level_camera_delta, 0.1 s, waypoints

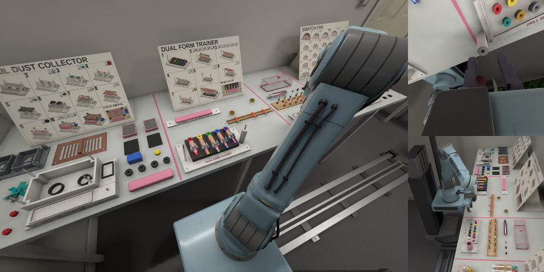R 424 392 510, 0 100 0, 99 0 13, 35. Base. Camera 502, 0 75 66, 100 0 0

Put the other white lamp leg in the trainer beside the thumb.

R500504500500500500500 B500500500
